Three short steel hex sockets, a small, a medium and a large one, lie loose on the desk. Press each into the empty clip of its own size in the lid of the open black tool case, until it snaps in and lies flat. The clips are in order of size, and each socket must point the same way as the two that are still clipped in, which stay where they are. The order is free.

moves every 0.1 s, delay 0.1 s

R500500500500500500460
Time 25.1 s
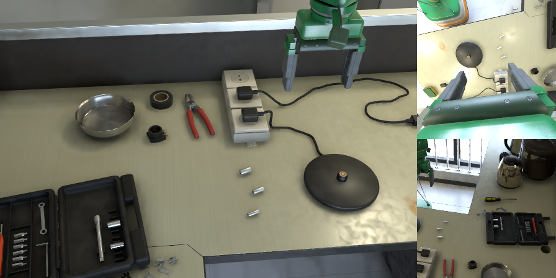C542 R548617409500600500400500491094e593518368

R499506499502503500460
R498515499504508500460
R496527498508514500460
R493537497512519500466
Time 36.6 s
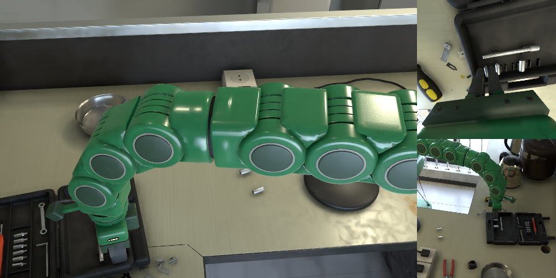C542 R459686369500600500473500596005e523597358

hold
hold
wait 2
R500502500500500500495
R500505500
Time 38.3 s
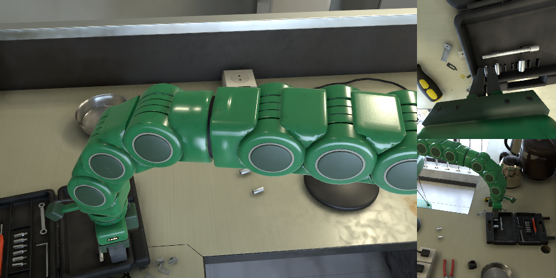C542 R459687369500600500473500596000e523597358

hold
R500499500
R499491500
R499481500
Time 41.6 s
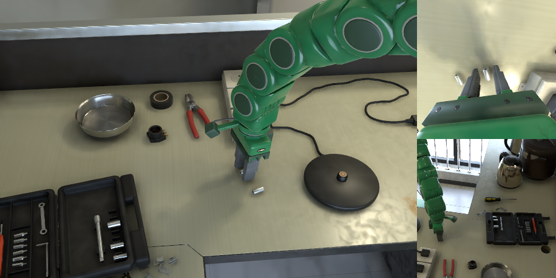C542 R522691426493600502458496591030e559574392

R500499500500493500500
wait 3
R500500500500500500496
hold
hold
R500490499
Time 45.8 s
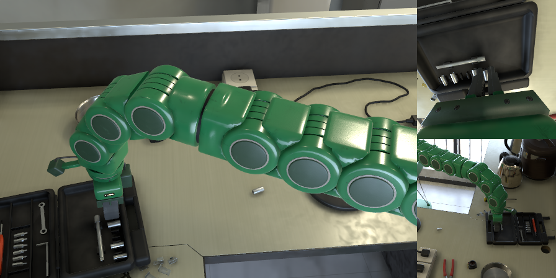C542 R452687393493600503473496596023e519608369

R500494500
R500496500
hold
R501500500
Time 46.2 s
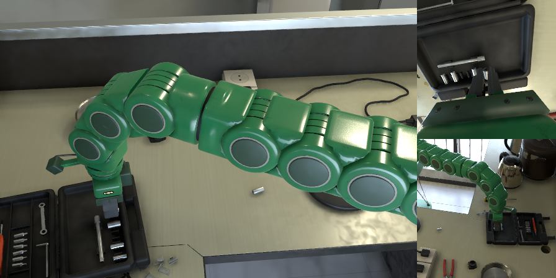C542 R452685393493600503473496596012e520607369

R500500500500500500495
R500500500
hold
hold
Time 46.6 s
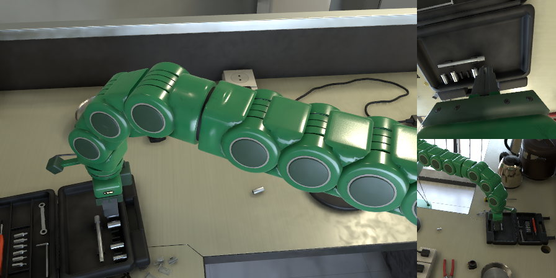C542 R452685393493600503473496596005e520607369

hold
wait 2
R500501499500500500495
R501502499
R501504499
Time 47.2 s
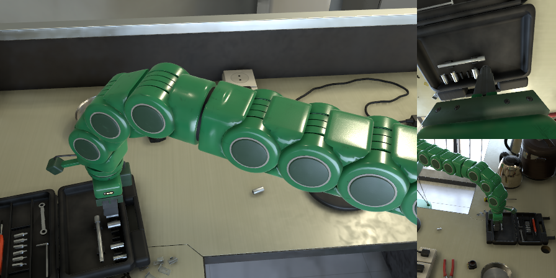C542 R452686393493600503473496596000e520607369

R500506500
R500507500
R500509499
R500511499
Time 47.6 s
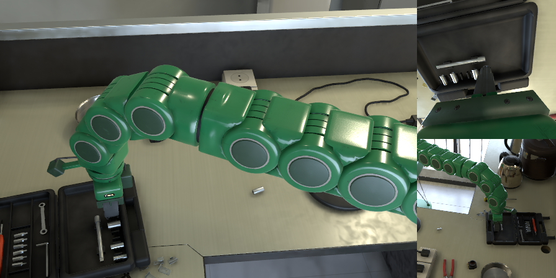C542 R452687393493600503473495596000e520607369

R500512500
hold
hold
hold
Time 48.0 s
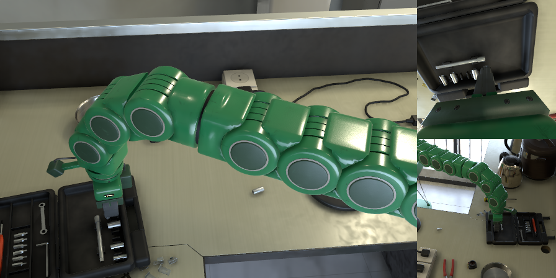C542 R452687393494600503473495596000e519608369

R500502499
R501493498
R502487494501500501500
R504486488502500500500
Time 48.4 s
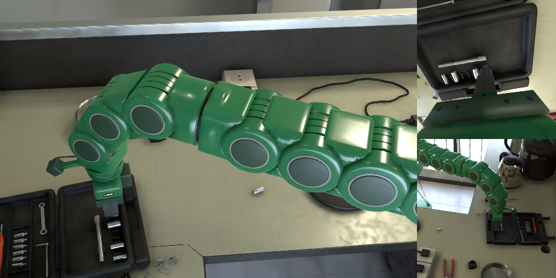C542 R452684392494600504473495596000e520603368

R505491479504500500500e504472483
R508497471505500500500
R511501466506500499500
R511499464506501499500
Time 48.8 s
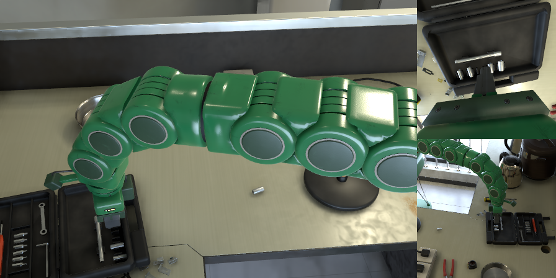C542 R456683380494599511473488596000e521591357

R509500469505501499500
R506499479504500499500
R504501489
hold
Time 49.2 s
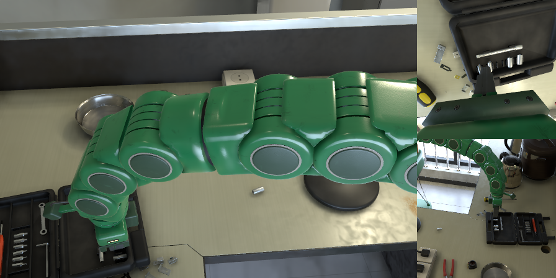C542 R459683370495598517473483595000e522586346

R500499499
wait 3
R500500499
R499504499
R498507498
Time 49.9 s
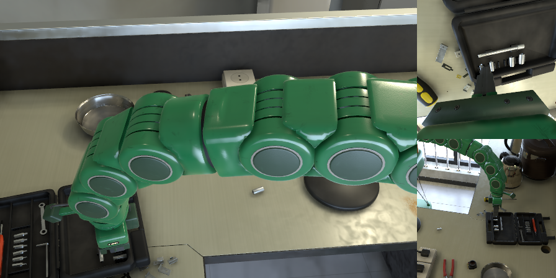C542 R459684370495599516473483595000e522586346

R498508499
R499508499
R500508500
R500506500
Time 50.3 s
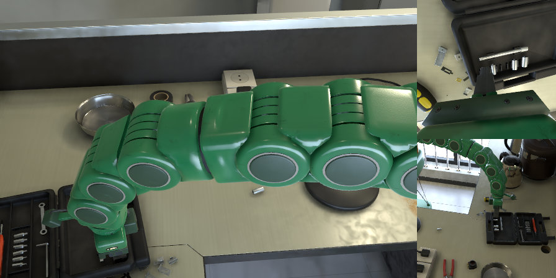C542 R458687370495599516473483595000e521589346

R500503500
hold
R499502499
R498502499
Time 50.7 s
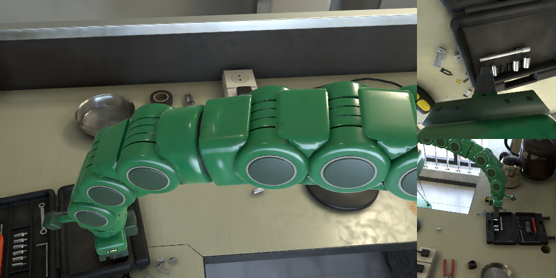C542 R458687370496599516473483595000e521590347

hold
hold
hold
R499498500
R500493500
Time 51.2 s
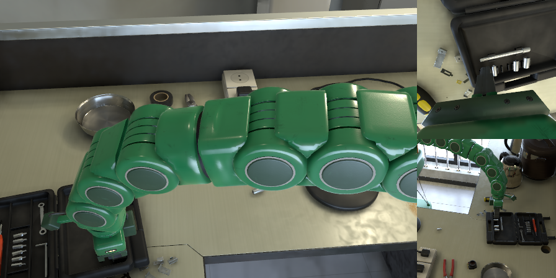C542 R457687369496599516473483595000e520590347

R503489501
R506489502
R504493502
hold
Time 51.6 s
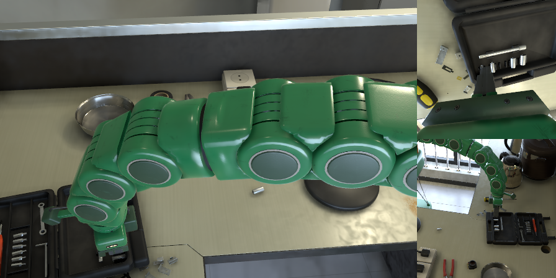C542 R459683370495599516473483595000e522586346

hold
hold
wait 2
R499504499
R497508498
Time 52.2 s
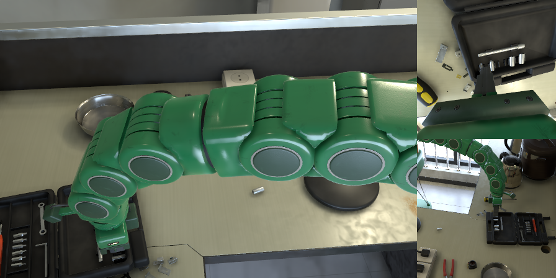C542 R459684370495599516473483595000e522587346

R497509498
R499509499
R500508500
R500507500
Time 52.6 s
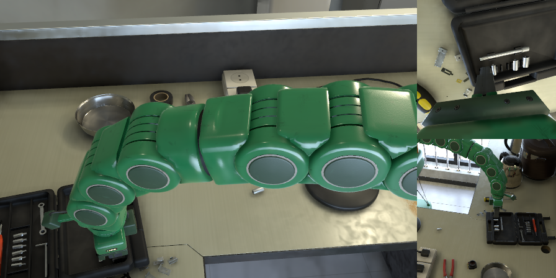C542 R458687370495599516473483595000e521590347

R500507500
R500510500
R500511500
hold
R500512500
hold
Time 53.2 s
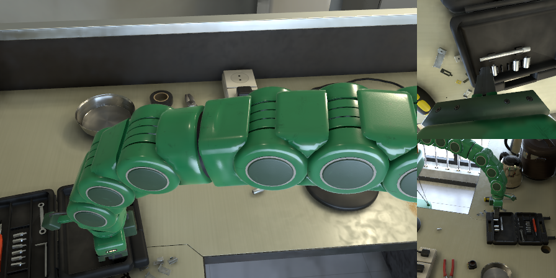C542 R458687370496599516473483595000e520590347

hold
R500502500
R500491500
R500478501
R503472502500500500530
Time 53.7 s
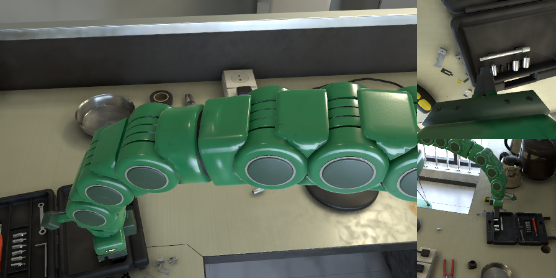C542 R458683370496599516473483595000e521587346

R512478507499499500500
R523487514499498500500
R535493522498498499500
R546500527497497498500
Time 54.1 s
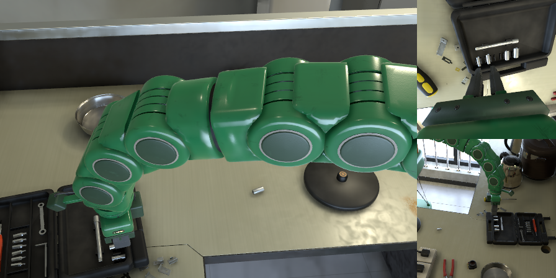C542 R467677375496599514471485594030e527577349

R550499531496496499500
R553501531496496498500
R554500532497496498500
R554501532497496498500
